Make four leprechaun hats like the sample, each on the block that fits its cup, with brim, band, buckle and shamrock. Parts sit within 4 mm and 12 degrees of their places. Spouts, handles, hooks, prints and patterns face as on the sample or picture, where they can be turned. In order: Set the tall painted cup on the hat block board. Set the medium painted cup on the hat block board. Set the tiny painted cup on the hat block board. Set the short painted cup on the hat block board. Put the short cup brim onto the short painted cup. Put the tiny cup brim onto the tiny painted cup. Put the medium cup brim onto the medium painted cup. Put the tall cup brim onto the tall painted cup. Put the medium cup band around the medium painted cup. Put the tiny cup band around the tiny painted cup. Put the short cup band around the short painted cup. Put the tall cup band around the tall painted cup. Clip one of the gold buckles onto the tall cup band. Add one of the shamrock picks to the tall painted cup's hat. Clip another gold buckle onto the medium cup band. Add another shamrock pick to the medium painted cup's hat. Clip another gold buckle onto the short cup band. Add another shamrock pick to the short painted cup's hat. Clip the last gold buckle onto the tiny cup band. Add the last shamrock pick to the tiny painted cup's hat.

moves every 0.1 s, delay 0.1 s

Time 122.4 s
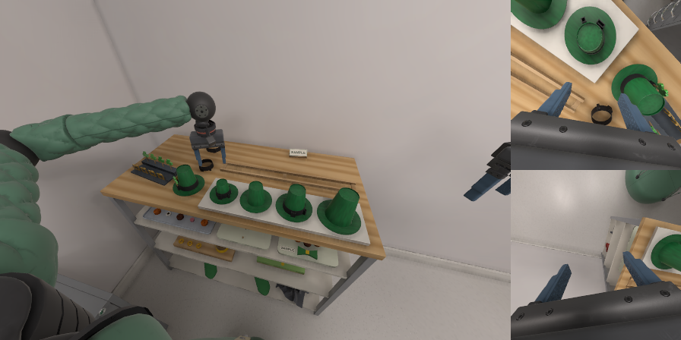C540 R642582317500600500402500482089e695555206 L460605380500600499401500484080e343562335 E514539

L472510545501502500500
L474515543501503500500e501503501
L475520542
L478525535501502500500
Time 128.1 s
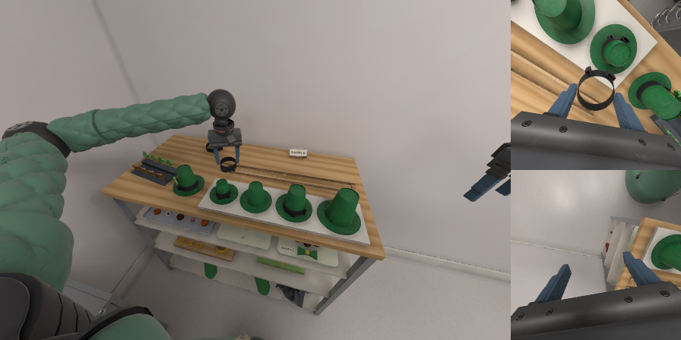C540 R642582316500600500402500482089e695555206 L478602377499600500401499485062e355563347 E514539

L539489461
L539490461499499500500
L535497464
L532502468499499499500
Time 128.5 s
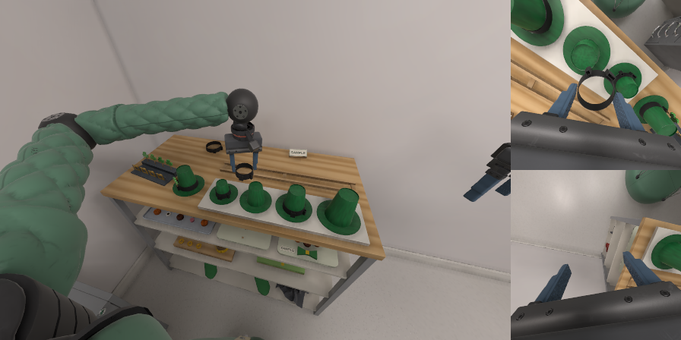C540 R641582316500600500402500482089e695555206 L494598361498600499401498483062e368560357 E514539

L521507479500499499500
L510510488
L502507495
hold
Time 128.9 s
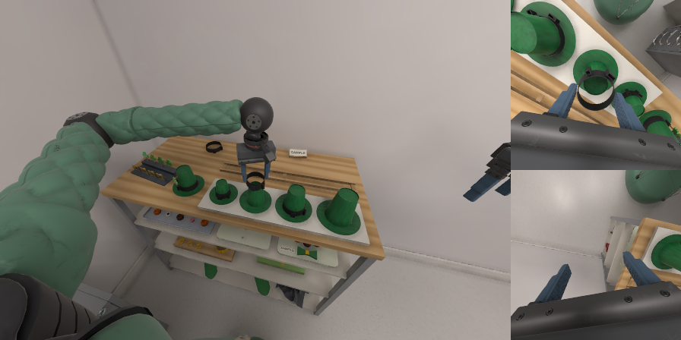C540 R641582316500600500402500482089e695555206 L502602353499600499402498482062e377562363 E514539

hold
hold
L499505500
L499512500500499499500e499505499
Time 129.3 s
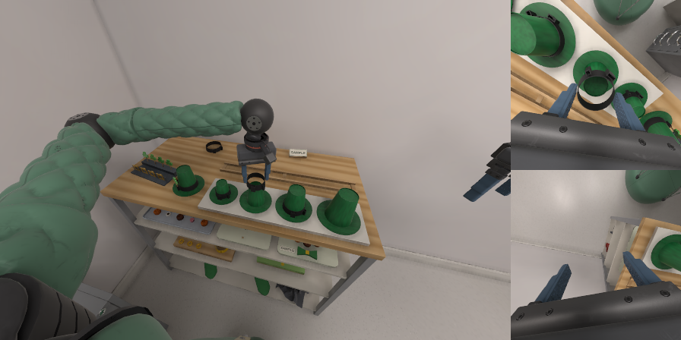C540 R641582316500600500402500482089e695555206 L502602353499600499402499482062e378563363 E514539

L498524500
L498532500
L498536500
L499529500501500500500
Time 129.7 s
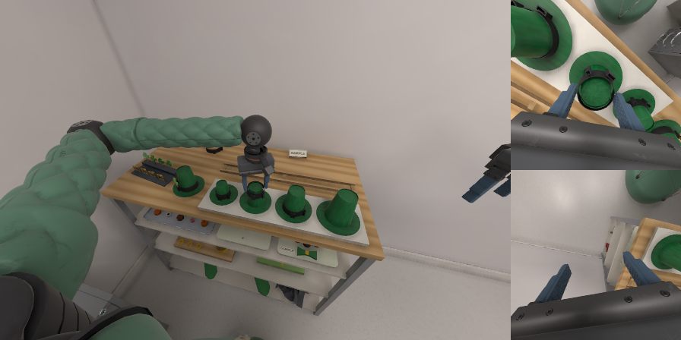C540 R641583316500600500402500482089e695555206 L502614353499600499402499481062e377568362 E514539

L499521499
L499515498
L499509499500500500508
L499505500
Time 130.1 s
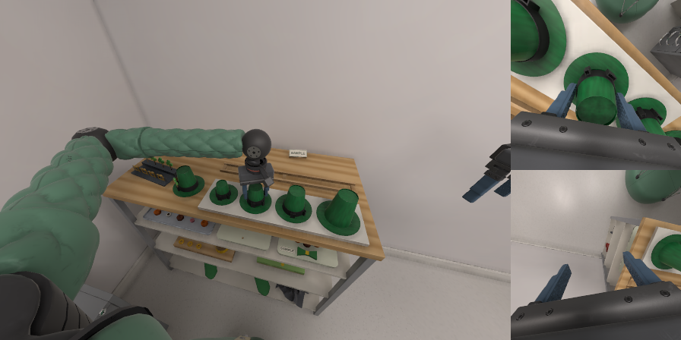C540 R641583316500600500402500482089e695555205 L502623353499600500402499481065e376573361 E514539

L499502500500500500508
L499500499500500500513
hold
hold
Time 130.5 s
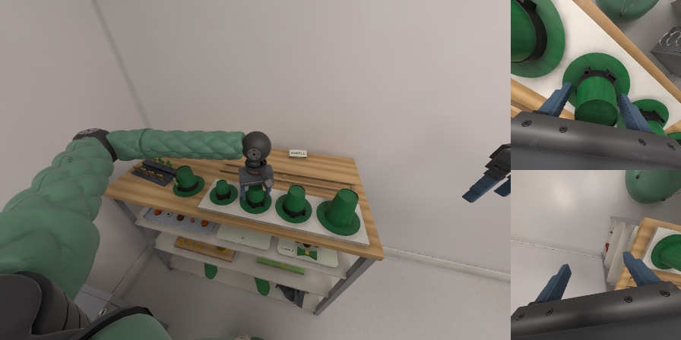C540 R641583316500600500402500482089e695555206 L502624353499600500402499481079e377574361 E514539

hold
L499492500
L499484500
L498472501
L496463503500499499521
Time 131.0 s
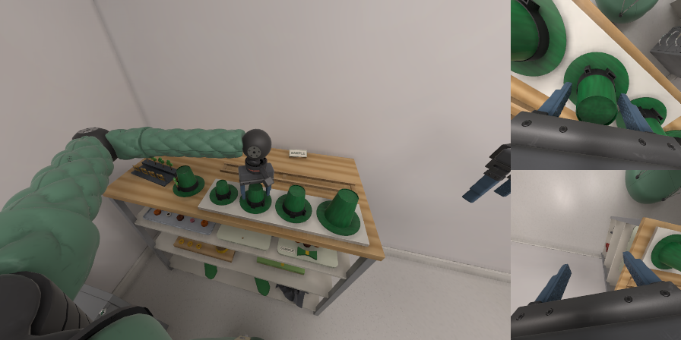C540 R641583316500600500402500482089e695555206 L502621353499600500402499481079e377573361 E514539

L492460511500498500500
L488462519500497500500
L482476528500496500500
L477491536500495500500e481495489
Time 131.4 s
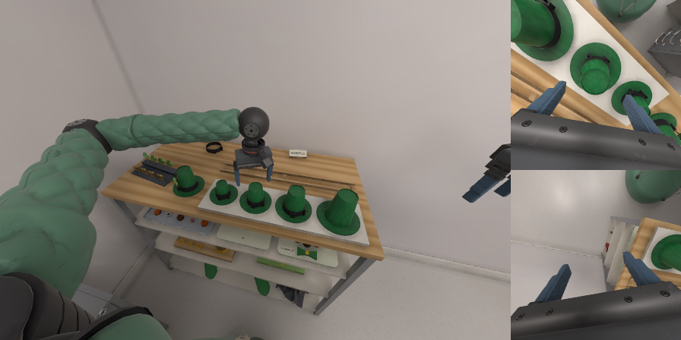C540 R641583316500600500402500482089e695555206 L499606358499600500402499479100e374566361 E514539

Re500500506 L473502543500494500500e481499488
L470506547500494500500e480502487
L469509548501493500500e483506488
L470508549501493500500e486504490
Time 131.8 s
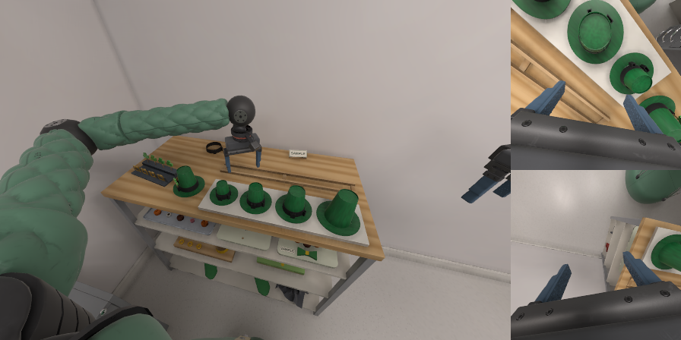C540 R641583316500600500402500482089e695555206 L489606375499600499404499471100e365565355 E514539

L470509549501493500500e489504492
L470508549501494500500e492502494
L469508550501493500500
L469508550500493500500
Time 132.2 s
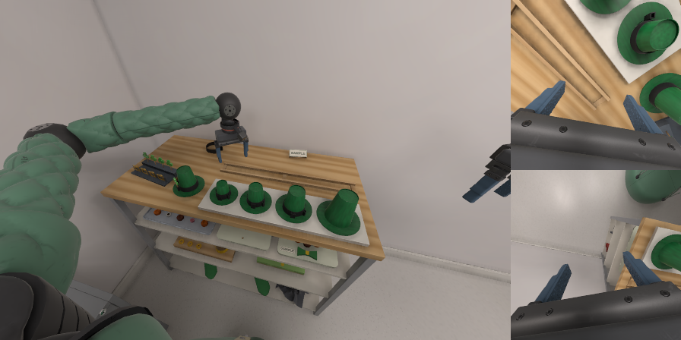C540 R641583316500600500402500482089e695555205 L477610396500600499408499462100e360565351 E514539

L469509549500493500500
L469509549501493500500
L470509549501493500500
L470509549501494500500e509502507
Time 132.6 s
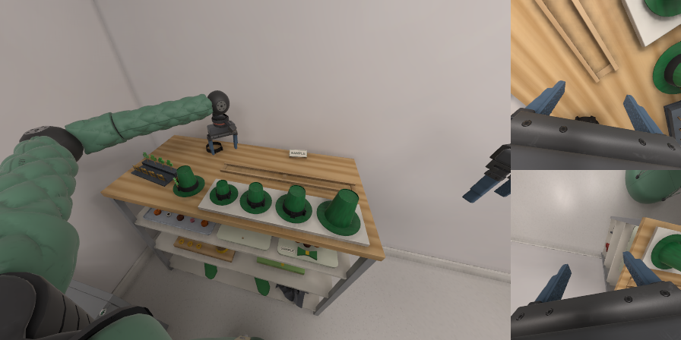C540 R642583316500600500402500482089e695555205 L465614417500600499412499453100e358567349 E514539

L470510549501494500500e509501507
L470510548501493500500
L472511547501493500500
L475511542501494500500
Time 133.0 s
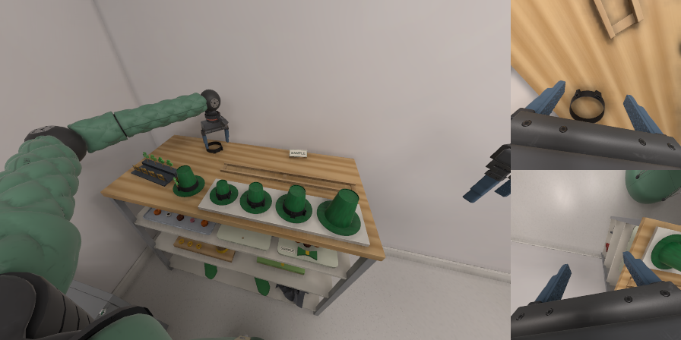C540 R642583316500600500402500482089e695555205 L454618436500600499416500446100e360567351 E514539

L481510531501496500500
L488509519501497500500
L496504508
hold
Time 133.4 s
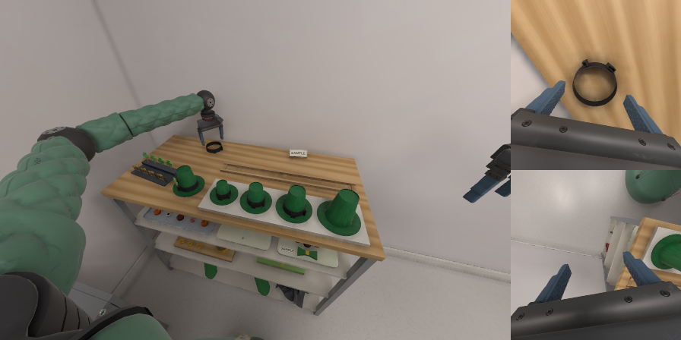C540 R642583316500600500402500482089e695555205 L444623452500600499421500439100e364569353 E514539

L500498499
hold
L500501499
L500507498
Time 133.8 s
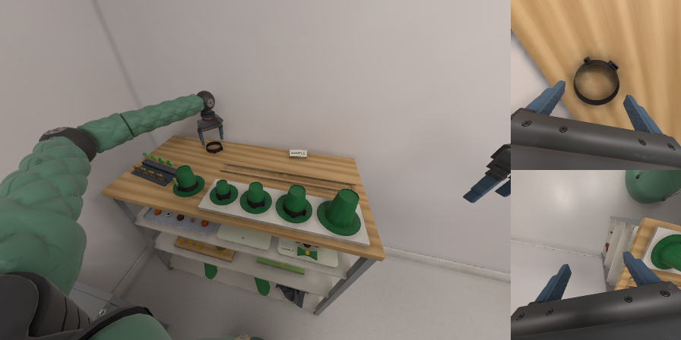C540 R642583316500600500402500482089e695555205 L444624453500600500421500439100e364569353 E514539

L501513496
L500514497
L500510498e506503504
L499505499
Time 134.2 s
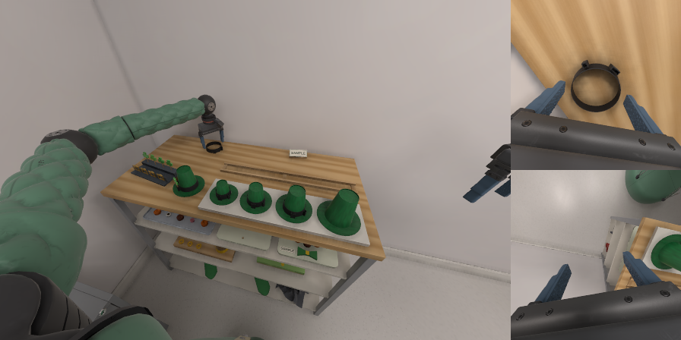C540 R642583316500600500402500482089e695555205 L444628452500600500421500439100e364571353 E514539

hold
hold
L500499499500500500497
L500499499500500500496
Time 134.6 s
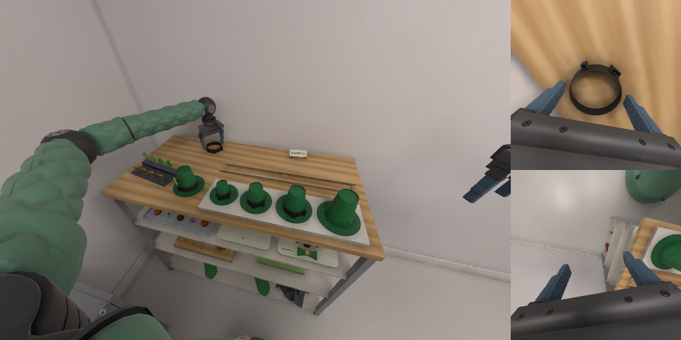C540 R642583316500600500402500482089e695555205 L444630452500600500421500439100e364571353 E514539

hold
L499498499500500500497
hold
L499499499500500500497
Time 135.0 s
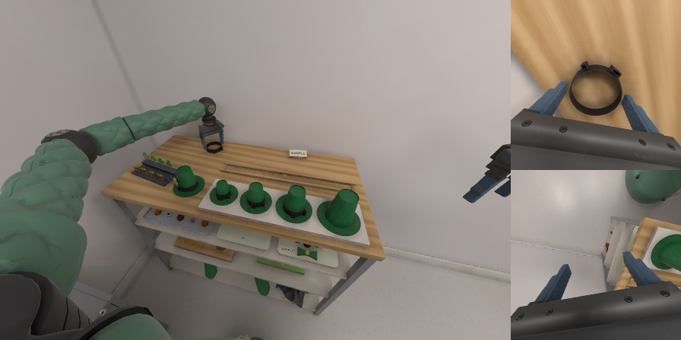C540 R642583316500600500402500482089e695555205 L444630452500600500421500439094e364571353 E514539

hold
L499499500501500500497
hold
L499498499500500500497
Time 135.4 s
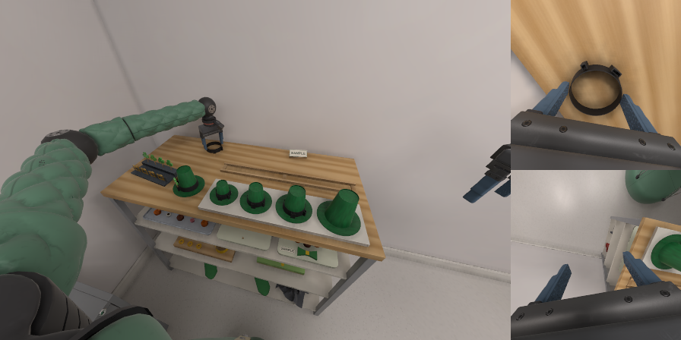C540 R642583316500600500402500482089e695555205 L444630452500600500421500439088e364571353 E514539

hold
hold
L500499499500500500497
hold
hold
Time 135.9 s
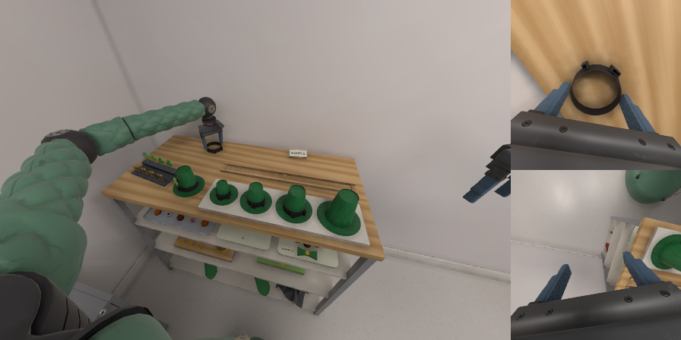C540 R642583316500600500402500482089e695555205 L444630452500600500421500439085e364571353 E514539

L499499499500500500497
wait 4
L498499499
hold
hold
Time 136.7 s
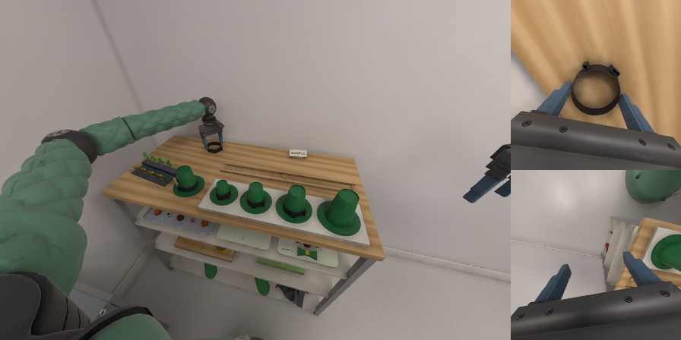C540 R642583316500600500402500482089e695555205 L444630452500600500421500439082e364571353 E514539

hold
hold
L500492499
L502485497
L508477491500501500500
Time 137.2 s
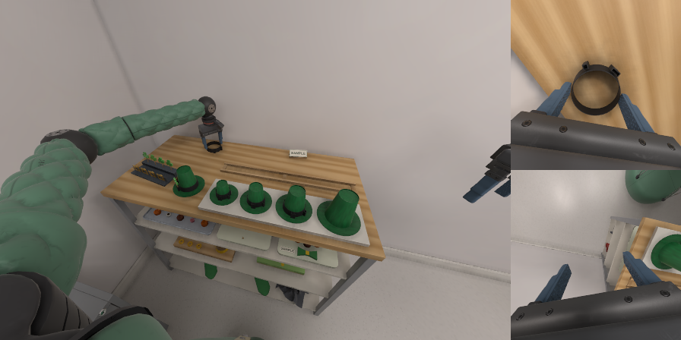C540 R642583316500600500402500482089e695555205 L444628452500600500421500439081e364571353 E514539

L516472484500502500500
L526470475500503500500
L535473467500504500500e506492505
L540478463500504500500
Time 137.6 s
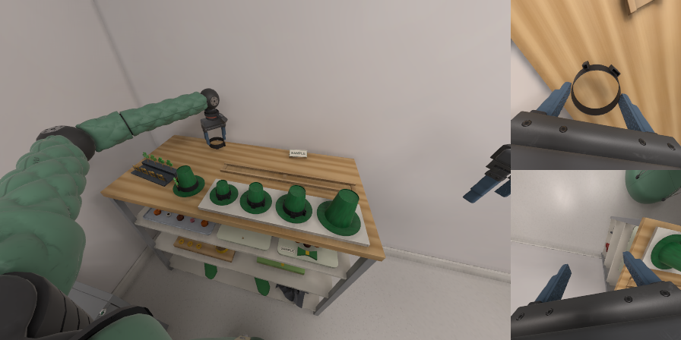C540 R642583316500600500402500482089e695555205 L451619446499600500420500441081e364568353 E514539

L542481461500504500500
L541486462499504500500
L542488461499505499500e516499511
L541489461500505499500e515498510
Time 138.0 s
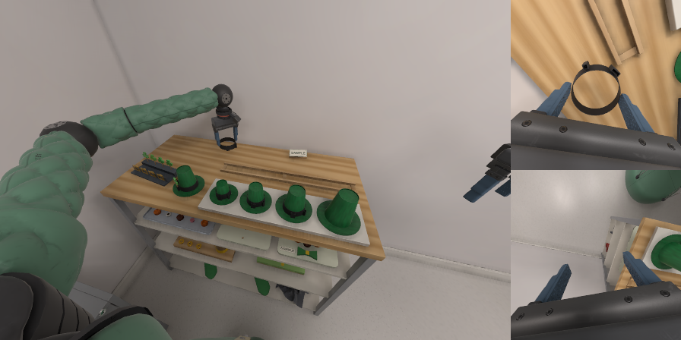C540 R641582316500600500402500482089e695555205 L468611430499600500416499446081e366566355 E514539

L542489460500505499500e518498512
L542489460500504500500
L542490460499504500500
L542489461499505500500
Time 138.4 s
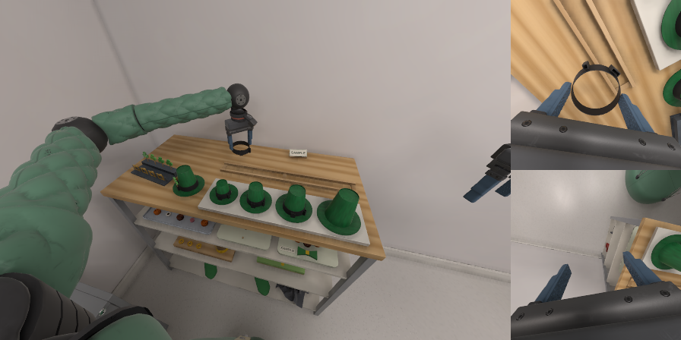C540 R641582316500600500402500482089e695555205 L487606412499600501412500452081e372564359 E514539

L542490460499505499500
L542489460500505499500e531499516
L541489461500504500500e532497516
L541489461500504500500e534496516
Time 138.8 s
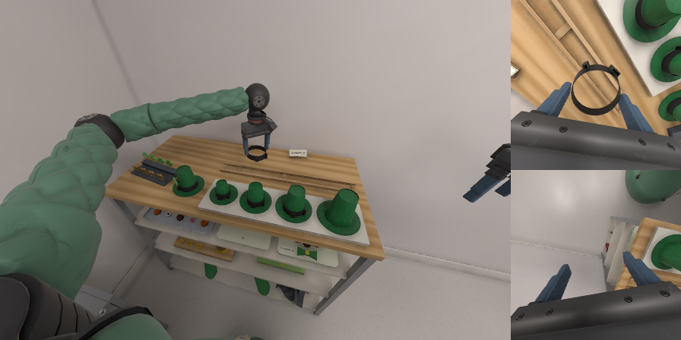C540 R641583316500600500402500482089e695555205 L505603396500600500409500458081e382564365 E514539

Re500501507 L542490460500505500500e539498517
L541490461500505500500e540498516
L542490460499505500500e544500516
L541488461499504499500e545496514
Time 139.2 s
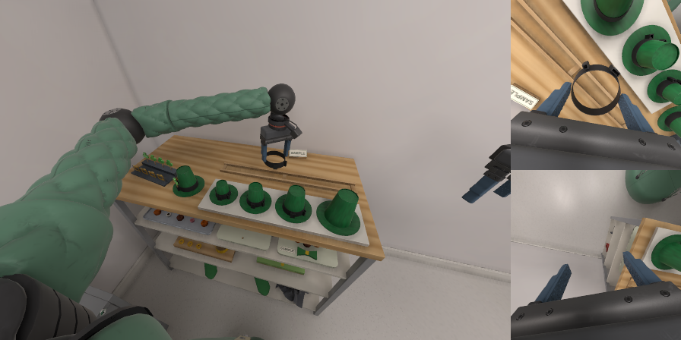C540 R641583316500600500402500482089e695555205 L523599380499600501407499464081e396562371 E514539

L541490461500504499500
L542488460500505499500
L541490461500505500500
L542489460500504500500
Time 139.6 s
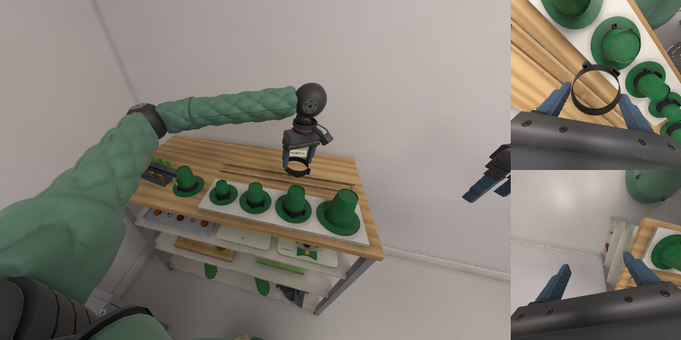C540 R641583316500600500402500482089e695554205 L540595363500600500404500471081e414560376 E514539

L542490460500504500500
L541492461500505500500e553496505
L542493461500505499500e556496502
L538496463500504499500e551498500
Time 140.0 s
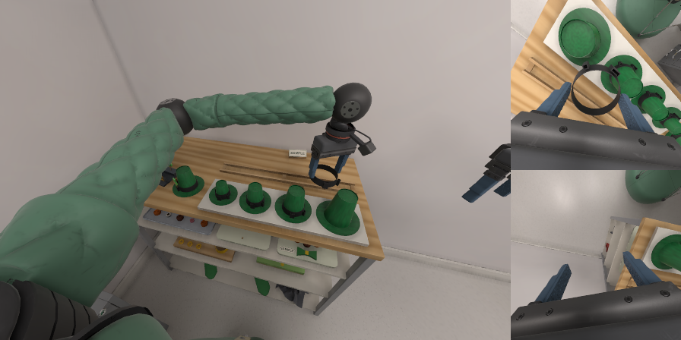C540 R641583316500600500402500482089e694554205 L558592347499600501403499477081e436557379 E514539

L534500466499504500500e547502499
L524504476e536505498
L513507487500501499500e519507499
L504505494500501499500e508506500
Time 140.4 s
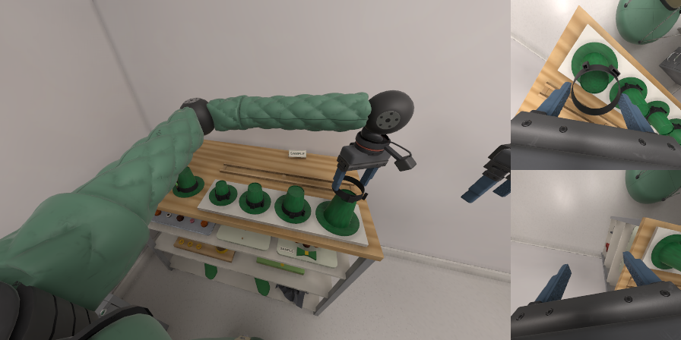C540 R640583316500600500402500482089e694554206 L570593335499600500402499481081e453557379 E514539

hold
hold
hold
hold
